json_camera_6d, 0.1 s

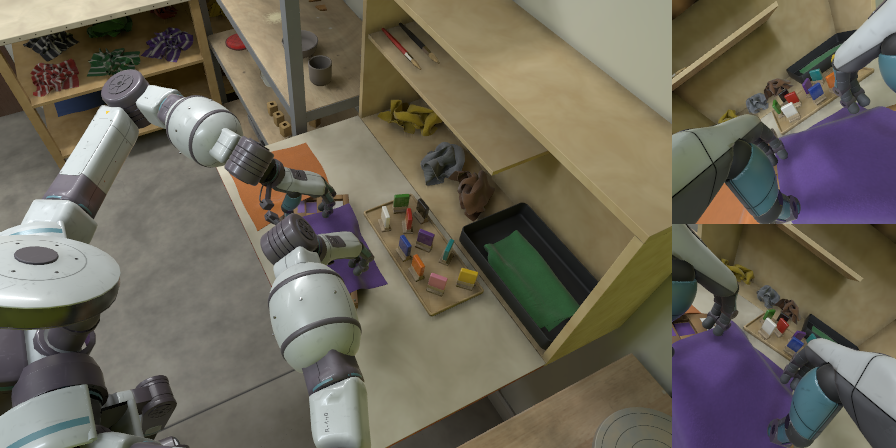R 7 109 1198, 1 61 80, 89 -37 27, 60, tips 22 18 153, 30 98 154, 6 98 154. L -68 -23 1300, 1 60 80, -92 32 -23, 62, tips 21 -17 153, 30 -99 154, 6 -99 155. Base. Camera 1088, 0 -61 -80
{"right": {"position": [0.007, 0.109, 1.198], "rotation": [-0.459, -0.705, 0.541, 0.889, -0.369, 0.272], "gripper": 0.060, "thumb": [0.022, 0.018, 0.153], "index": [0.030, 0.098, 0.154], "middle": [0.006, 0.098, 0.154]}, "left": {"position": [-0.068, -0.023, 1.300], "rotation": [0.397, 0.731, -0.554, -0.918, 0.323, -0.231], "gripper": 0.062, "thumb": [0.021, -0.017, 0.153], "index": [0.030, -0.099, 0.154], "middle": [0.006, -0.099, 0.155]}, "base": [0.000, 0.000, 0.000]}

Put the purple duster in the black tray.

{"right": {"position": [0.007, 0.114, 1.203], "rotation": [-0.459, -0.704, 0.541, 0.888, -0.369, 0.272], "gripper": 0.060, "thumb": [0.022, 0.018, 0.153], "index": [0.030, 0.098, 0.154], "middle": [0.006, 0.099, 0.154]}, "left": {"position": [-0.068, -0.019, 1.305], "rotation": [0.397, 0.731, -0.555, -0.918, 0.323, -0.232], "gripper": 0.062, "thumb": [0.021, -0.016, 0.153], "index": [0.030, -0.100, 0.154], "middle": [0.006, -0.098, 0.155]}, "base": [0.000, 0.000, 0.000]}
